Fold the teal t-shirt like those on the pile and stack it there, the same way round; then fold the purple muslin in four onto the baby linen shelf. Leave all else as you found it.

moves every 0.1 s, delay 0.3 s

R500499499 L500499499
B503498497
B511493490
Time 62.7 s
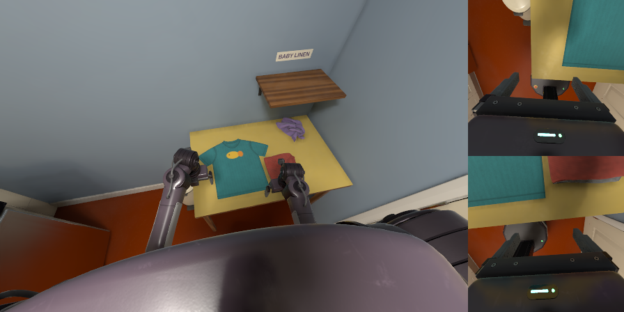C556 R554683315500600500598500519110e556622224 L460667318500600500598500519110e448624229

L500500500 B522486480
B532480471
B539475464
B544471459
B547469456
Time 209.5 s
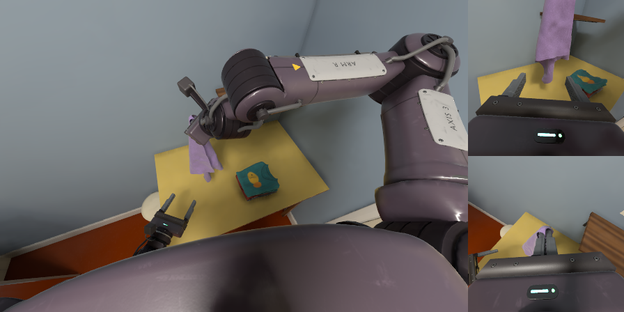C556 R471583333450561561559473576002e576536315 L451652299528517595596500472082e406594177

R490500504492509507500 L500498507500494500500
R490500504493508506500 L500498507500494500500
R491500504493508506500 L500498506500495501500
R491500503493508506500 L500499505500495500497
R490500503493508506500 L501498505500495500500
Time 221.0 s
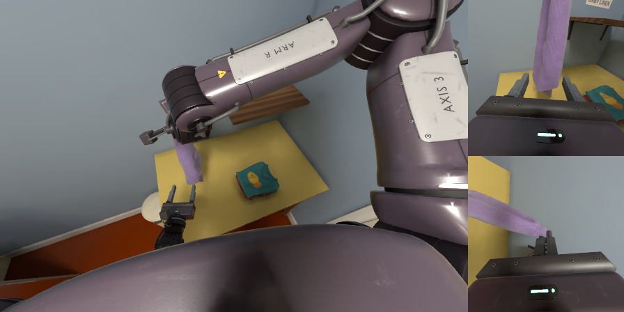C556 R454583342455551573459415534002e552517312 L450650310498517598600499503069e426606178

hold
hold
hold
hold
hold
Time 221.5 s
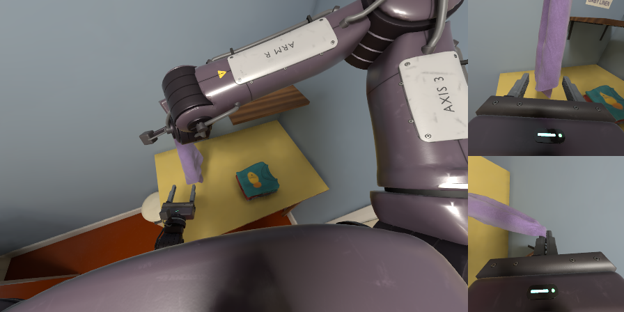C556 R454583342455551573459415534002e552517312 L450650310498517598600499503069e426606178

hold
hold
hold
hold
hold
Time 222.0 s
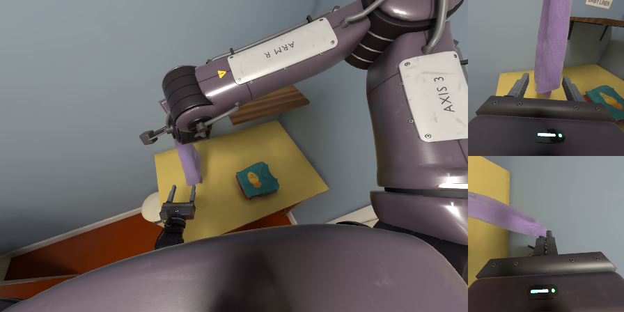C556 R454583342455551573459415534002e552517312 L450650310498517598600499503069e426606178

hold
hold
hold
hold
hold
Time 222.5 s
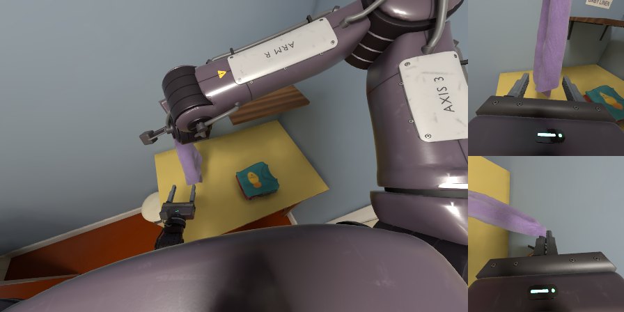C556 R454583342455551573459415534002e552517312 L450650310498517598600499503069e426606178

hold
hold
R501499499501500499500
R501499499503499497500
R501499500505497496500
R501499500506496495500
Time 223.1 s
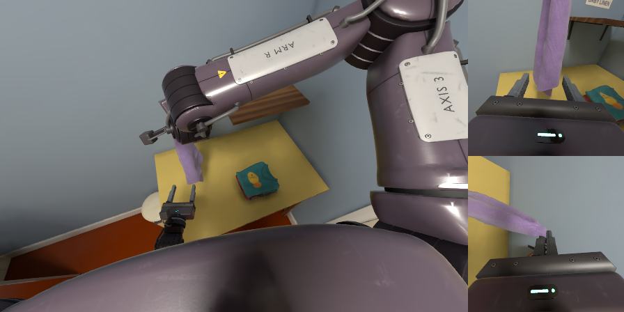C556 R454583342455551574459415533002e551517312 L450650310498517598600499503069e426606178

R501499499507496494500
R501499499508496493500
R501500500509495492500
R501499500509495492500
R501499500509495492500
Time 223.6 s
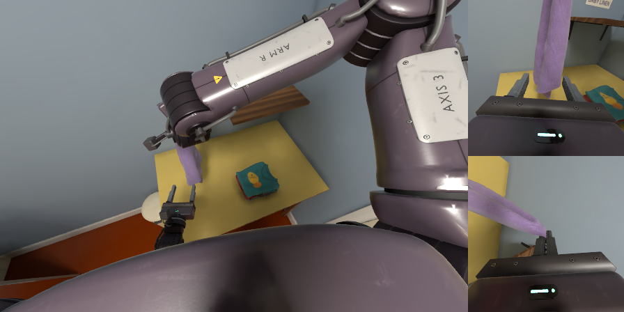C556 R454583343455547576449416522002e550516311 L450650310497517598600499503069e426606178

R501499500510495491500e493492494
R501499500511494491500
R500499500511494491500
R500499500511494490500
R501498500511494490500
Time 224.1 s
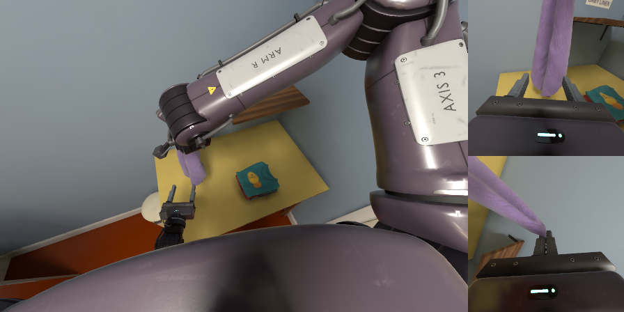C556 R454582344455540580435424501002e546512309 L450650310498517598600499503069e426606178

R501499500511493490500
R501499500512493490500
R500499500512494490500e489490491
R500499499512494489500
R500499499512494489500
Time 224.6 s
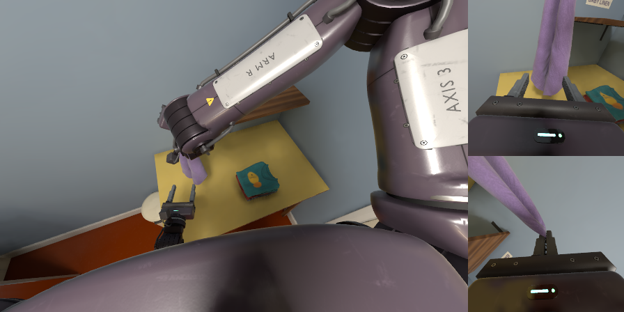C556 R454582345451531582423442475002e542508305 L450650310498517598600499503069e426606178

R500499499511494490500
R501499500511493490500
R501499500511494490500
R501499499510494491500
R500499499510494491500e491493491
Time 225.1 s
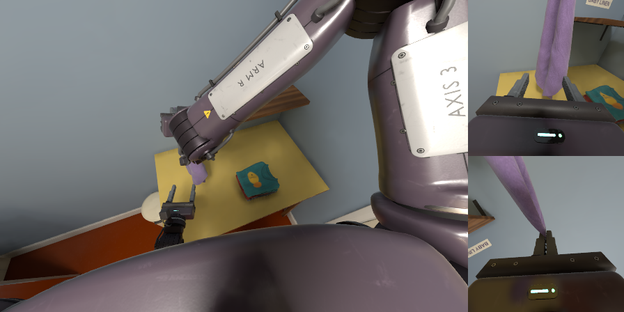C556 R453582345447523582417464457002e537504301 L450650310497517598600499503069e426606178

R500499499510495491500e496496495
R501499500509495492500e499499498
R501500500508495493500e499498497
R501499499508495493500e498497497
R500499498507496493500e497498497
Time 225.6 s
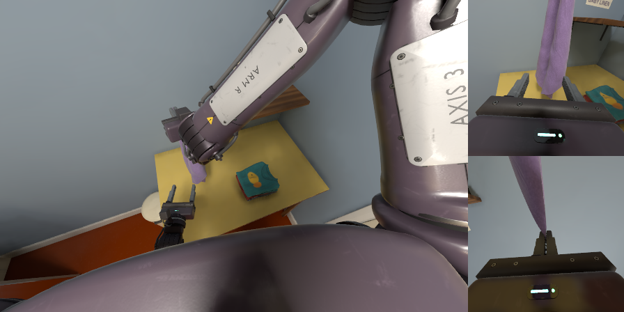C556 R452582346441517579419491442002e533500296 L450650310497517598600499503069e426606178

R500500498506496494500e495498495
R500500498506497495500
R501499499
R501499499501499500500
R502499499
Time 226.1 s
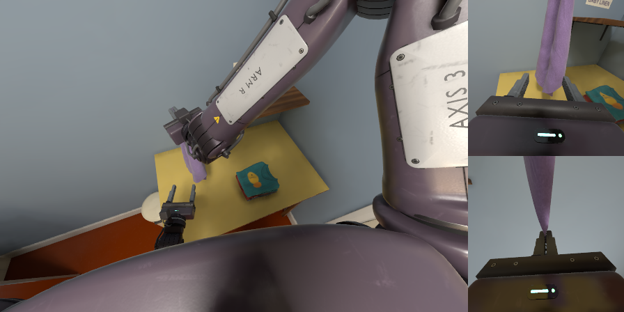C556 R452583345437514577424508436002e531498294 L450650310497517598600499503069e426606178

hold
hold
hold
hold
hold
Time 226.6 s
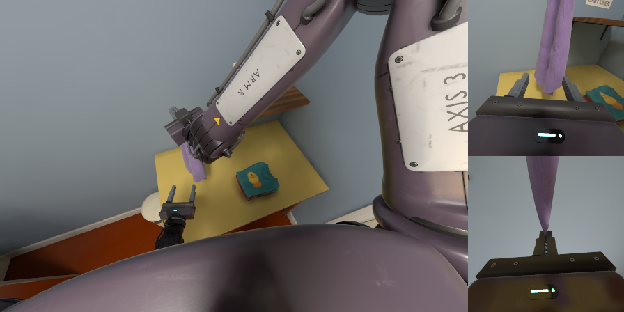C556 R452583346437514576424509435002e531498293 L450650310498517598600499503069e426606178

hold
hold
hold
hold
hold
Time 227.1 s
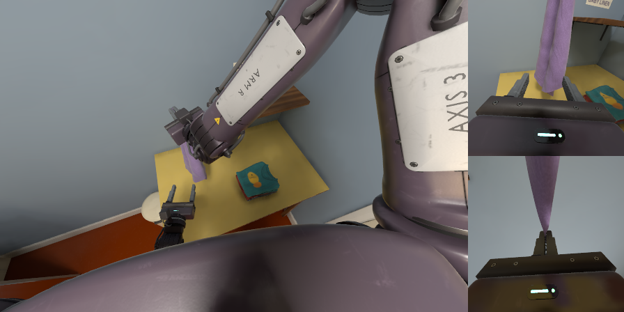C556 R452583346437514576424509436002e531498293 L450650310498517598600499503069e426606178

hold
hold
hold
hold
hold
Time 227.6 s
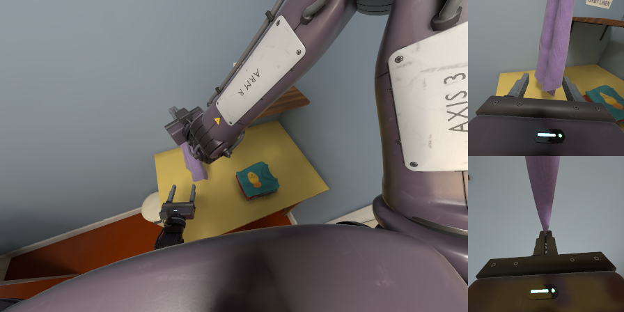C556 R452583346437514576424509436002e531498293 L450650310498517598600499503069e426606178

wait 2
Re506503506
Re517508516
Re524513522
Re526516522
Re525517520
Re523518518
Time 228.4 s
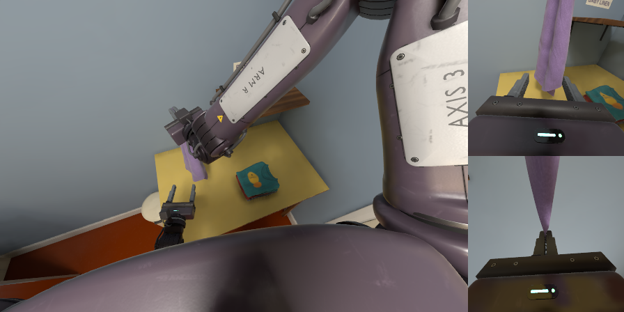C556 R452583346437514576424509436002e535500296 L450650310498517598600499503069e426606178

Re522519516
Re521521514
Re520522513
Re519523512
Re518524511
